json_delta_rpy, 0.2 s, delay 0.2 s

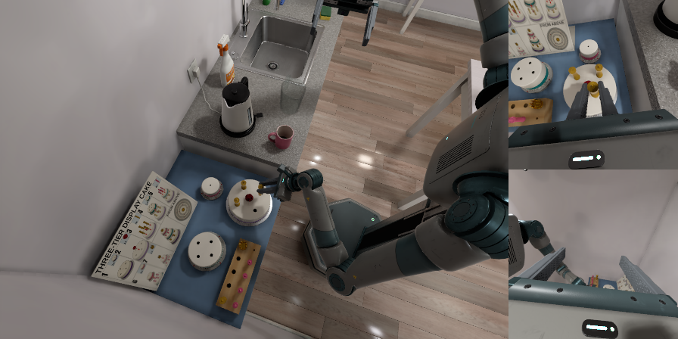R 549 -44 756, -25 96 -11, 97 25 0, 128. L 590 243 202, 62 16 -77, 25 -97 -1, 23. Base. Camera 442 592 1196, 20 -37 -91, -86 -51 2

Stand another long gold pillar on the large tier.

{"right": {"position": {"x": -0.1, "y": 0.4, "z": 0.1}}, "left": {"grip": 0.11}}
